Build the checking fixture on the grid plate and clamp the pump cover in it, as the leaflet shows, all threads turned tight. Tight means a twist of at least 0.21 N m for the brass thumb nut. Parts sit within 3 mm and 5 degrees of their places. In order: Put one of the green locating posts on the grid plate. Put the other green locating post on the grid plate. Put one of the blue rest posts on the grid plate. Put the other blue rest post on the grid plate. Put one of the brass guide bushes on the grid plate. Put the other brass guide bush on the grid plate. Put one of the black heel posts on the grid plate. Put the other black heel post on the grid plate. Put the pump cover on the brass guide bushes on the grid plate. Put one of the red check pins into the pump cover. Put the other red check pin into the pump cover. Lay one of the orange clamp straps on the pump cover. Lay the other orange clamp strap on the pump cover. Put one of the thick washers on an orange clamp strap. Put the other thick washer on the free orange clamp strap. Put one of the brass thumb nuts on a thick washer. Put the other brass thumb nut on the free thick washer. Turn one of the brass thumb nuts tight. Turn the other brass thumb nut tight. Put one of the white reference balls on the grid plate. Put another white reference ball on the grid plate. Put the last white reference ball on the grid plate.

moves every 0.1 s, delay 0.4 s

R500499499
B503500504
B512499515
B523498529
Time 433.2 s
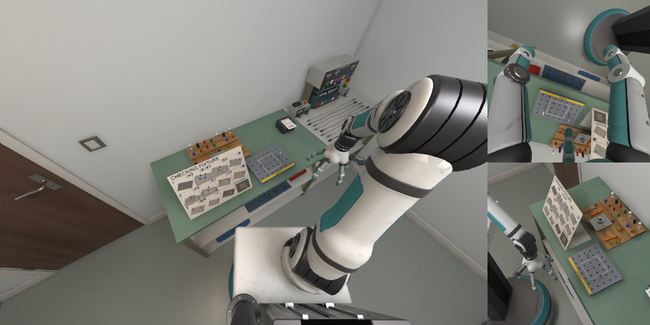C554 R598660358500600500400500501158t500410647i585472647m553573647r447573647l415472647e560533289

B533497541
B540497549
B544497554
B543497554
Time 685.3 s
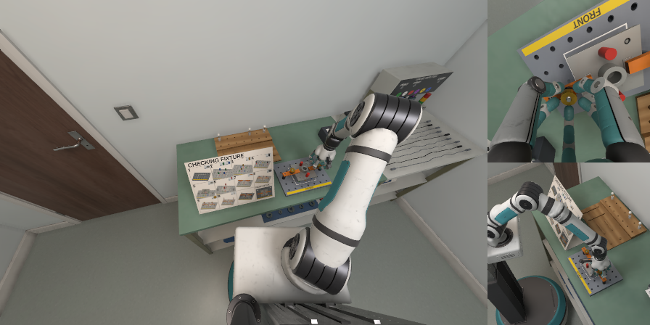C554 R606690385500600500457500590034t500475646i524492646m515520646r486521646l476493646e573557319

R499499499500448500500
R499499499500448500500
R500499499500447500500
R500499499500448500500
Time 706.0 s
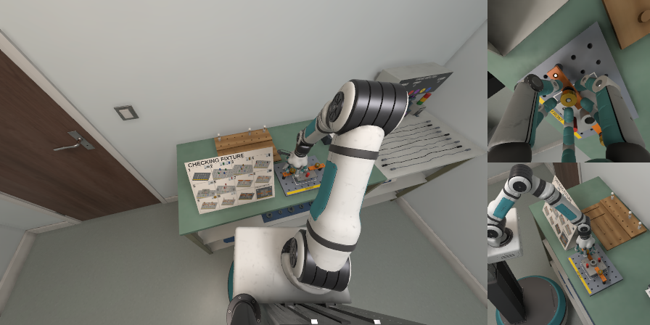C554 R567690375500600500596500528043t500470646i528491647m517524646r483524646l472491647e555547314

R501499499500449500500
R501499499500448500500
R500499499500448500500
R500499499500449500500
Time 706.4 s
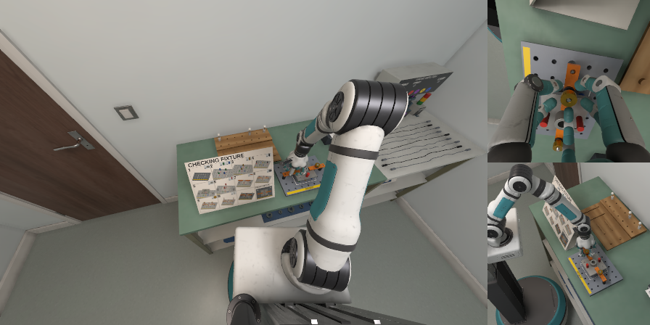C554 R567690375500600500541500591043t500470646i528491647m517524646r483524646l472491647e555547314

R500499499500449500500
R501499499500449500500
R501499499500449500500
R501499499500449500500
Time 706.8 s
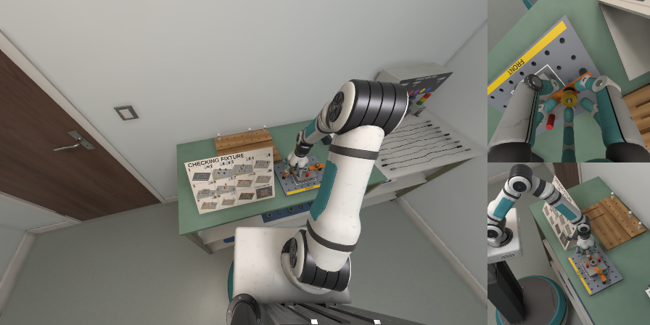C554 R567690375500600500465500594043t500470646i528491647m517524646r483524646l472491647e555546314

R500499499500449500500
R500499499500449500500
R500499499500449500500
R501500499500449500500
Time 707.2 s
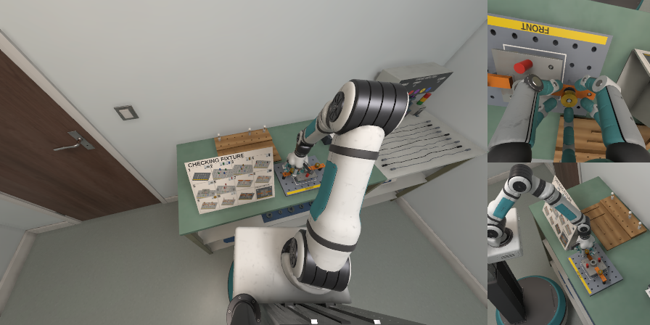C554 R568690375500600500410500543043t500470646i528491647m517524646r483524646l472491647e555546314

R501500499500449500500
R500499499500449500500
R500499499500449500500
R500499499500462500500
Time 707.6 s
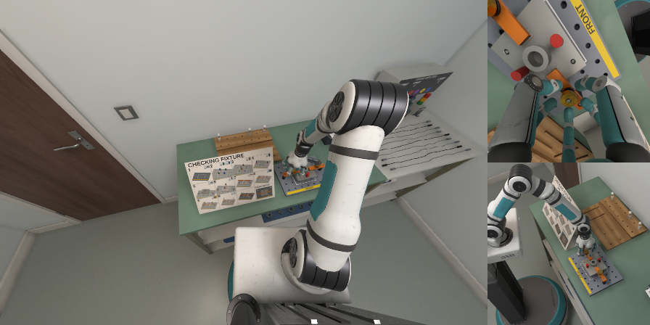C554 R567690375500600500405500468043t500470646i528491647m517524646r483524646l472491647e555546314

R501499499500483500500
hold
hold
Ri499500500l501500500
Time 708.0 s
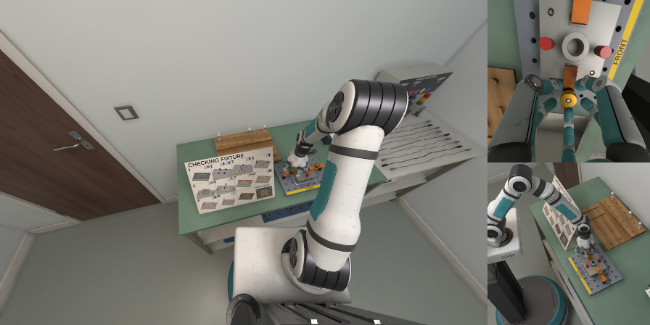C554 R567690375500600500453500412043t500470646i528491647m517524646r483524646l472491647e555547314

Rt500503500i496501500m498497500r502497500l504501500
R500499499500502500500t500507500i493503500m496494500r504495500l507502500
R500499499500504500500t500510500i495502500m494492500r506492500l505502500
R500500499500509500500t500505500i495502500m497496500r503496500l505502500
R501500499501526500500t500504500i495502500m497496500r503496500l505502500
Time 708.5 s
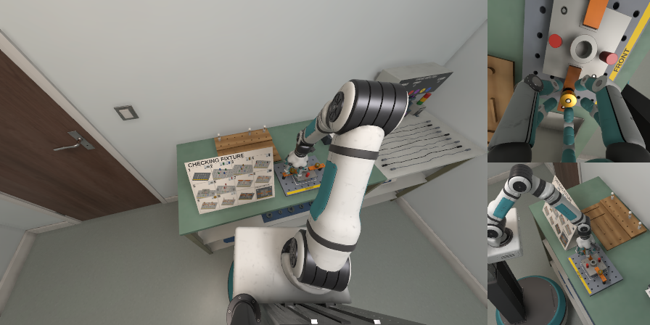C554 R568690375500600500460500408043t500470646i528491647m517524646r483524646l472491647e555546314

R501499499501543500500t500503498i493502497m496496497r503496497l507502497
R500499499500551501500t500509495i487504493m492490493r507490493l513504493
R500499499500552501500t500513493i482506489m489485489r511484489l519505488
R501498500500552500500i484506490r510485490
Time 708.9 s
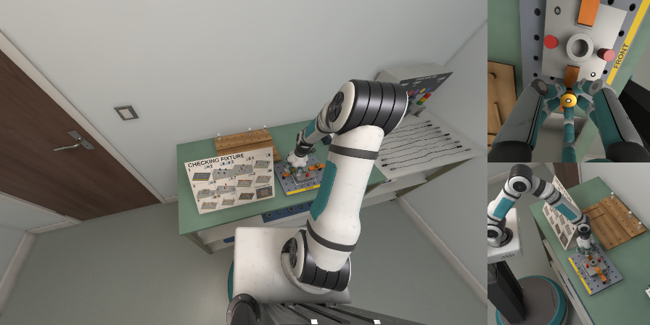C554 R567690375500600500449500414027t500479647i522493647m513517647r487518647l478493647e555547314

R501498500500552500500r509485491l518505490
R501498499500552500500t500511494
R501498499500553500500
R501498500500553500500m489487491r508484490
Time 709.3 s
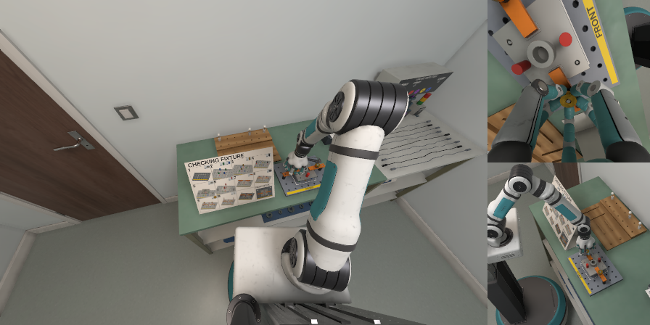C554 R567691375500600500407500463023t500481645i518494645m511515645r489516645l481494646e555547314

R501498500500552500500
R501498499500552500500
R501498499500552500500
R501498499500552500500
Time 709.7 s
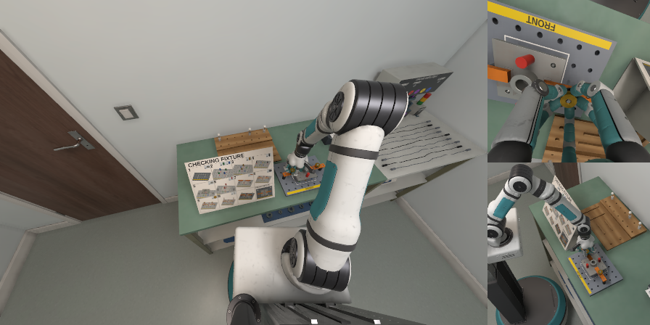C554 R567691375500600500413500549022t500481645i517494645m512515645r490517645l481494646e555547314

R501498499500552500500
R501498499500552500500
R502498499500553500500
R502498499500553500500
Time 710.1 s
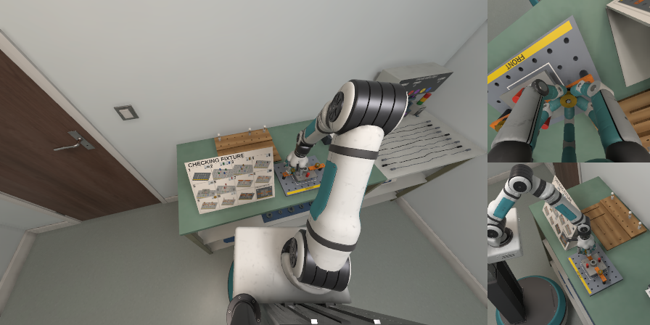C554 R567691375500600500473500596022t500481645i518494645m512515645r489516645l481494646e555547314

R501498499500552500500r507484491l517504490
R501498499500552500500
R501498498500552500500
R501498498500552500500
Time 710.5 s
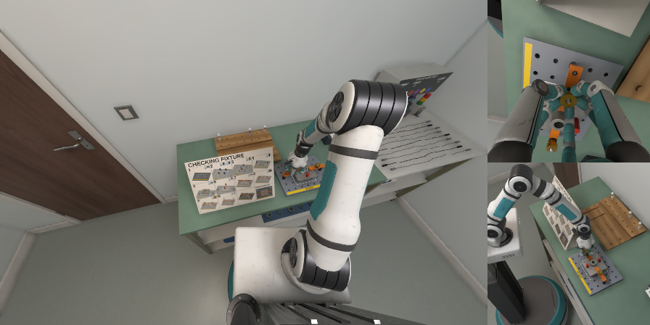C554 R567691375500600500550500587022t500481645i518494645m512515645r489516645l481494646e555547314

R501498498500553500500
R501498498500553500500
R501498498500552500500
R501498498500552500500
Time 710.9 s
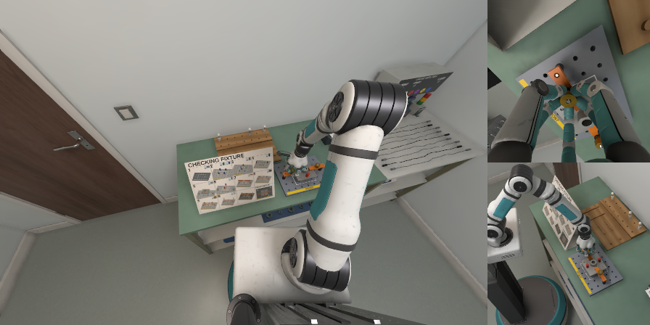C554 R567691375500600500596500526022t500481645i518494645m511515645r489516645l481494646e555547314

R501498498500552500500
R500498499500552500500
R500498499500552500500
R500498499500552500500
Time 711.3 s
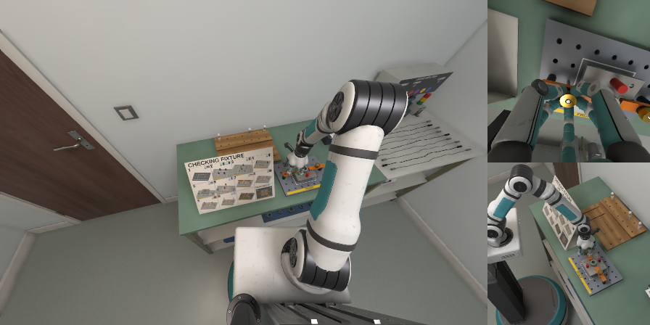C554 R567691375500600500586500450022t500481645i518494645m511515645r489516645l481494646e555547314

R500498499500539500500
R500498499500518500500i485506491m489488491r507484490l517506489
Rt500510495i488505493m491490493r505486492l515505491
Rt500508496i491504495m493493495r503489494l512504493
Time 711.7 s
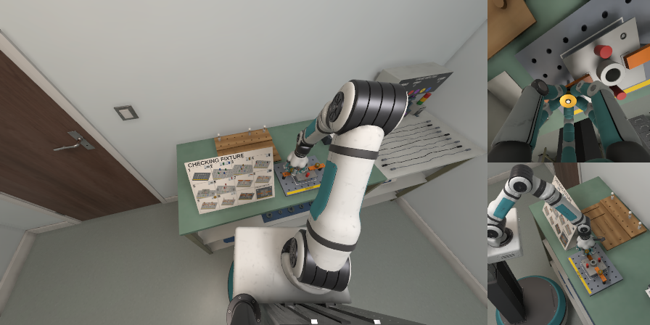C554 R567691375500600500526500403022t500481645i517494645m511515645r489516645l481493646e555547314

Rt500507496
Rt500504499i496502498m497496498r502495498l506502498
R500498499500498500500t500501500i499500500m500499500r501500500l501500500
R500498499500496500500t500499500i500499500m501500500r500501500l500500499
